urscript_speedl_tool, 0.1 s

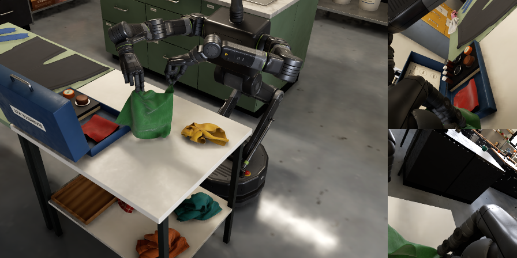R -182 790 1262, 11 98 -15, 39 -19 -90, 0, tips 14 39 125, 26 47 125, 4 48 125, -10 43 56, -22 41 51. L -60 798 1342, -30 94 -17, 90 22 -37, 0, tips 14 -43 124, 24 -48 125, 6 -50 126, -10 -43 56, -22 -41 51. Base. Camera 1044, 2 61 79, 100 -3 0

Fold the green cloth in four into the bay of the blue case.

speedl(in_tool([0.032, -0.018, -0.073, -0.01, 0.03, -0.03]), a=5) # right
rq_move(255) # right
set_thumb([0.000, 0.000, 0.000]) # right
set_index([0.000, 0.000, 0.000]) # right
set_middle([0.000, 0.000, 0.000]) # right
set_ring([0.000, 0.000, 0.000]) # right
set_little([0.000, 0.000, 0.000]) # right
speedl(in_tool([0.074, -0.046, -0.093, 0.00, 0.00, 0.00]), a=5) # left
rq_move(255) # left
set_thumb([0.000, 0.000, 0.000]) # left
set_index([0.000, 0.000, 0.000]) # left
set_middle([0.000, 0.000, 0.000]) # left
set_ring([0.000, 0.000, 0.000]) # left
set_little([0.000, 0.000, 0.000]) # left
set_base([0.000, 0.000, 0.00])
